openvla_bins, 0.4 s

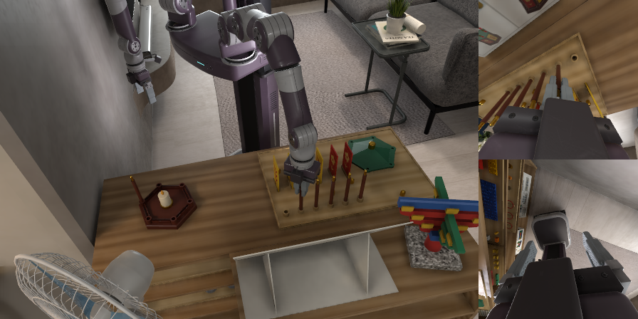R -381 -264 1507, 9 71 70, -63 -50 59, 94. L 192 94 1137, 10 71 70, -86 -29 42, 11. Base. Camera 996, -10 -71 -70

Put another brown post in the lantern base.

128 128 128 128 128 128 255 124 115 116 128 128 128 0 128 128 128
